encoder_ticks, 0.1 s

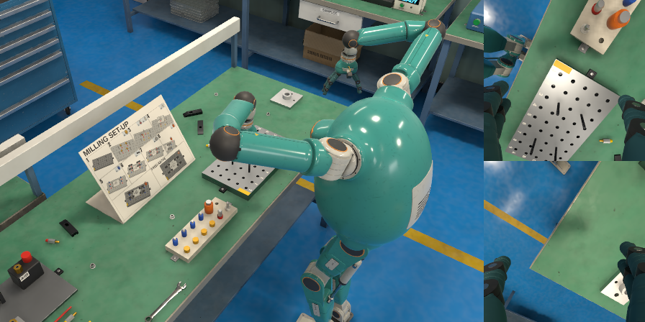R joints 84 115 -78 132 105 -78 -4, 284 -398 191, 1 1 -100, 78 63 1, 126, tips 0 -75 146, 12 74 147, -12 74 147. L joints 108 75 -92 125 -76 77 98, 359 203 191, 0 0 -100, 87 49 0, 126, tips 0 75 145, 12 -74 147, -12 -74 147. Torso joints 484. Base. Camera -393 1253 1311, 44 -61 -66, -80 -59 1
3005,3356,1165,3550,3241,1165,2005,126,0,-75,146,12,74,147,-12,74,147,3271,2904,1003,3475,1188,2919,3165,126,0,75,145,12,-74,147,-12,-74,147,484,0,0,2048

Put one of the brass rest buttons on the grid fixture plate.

3006,3356,1166,3552,3241,1164,2008,126,0,-75,146,12,74,147,-12,74,147,3271,2907,1003,3477,1188,2919,3164,126,0,75,145,12,-74,147,-12,-74,147,484,2,-17,2054
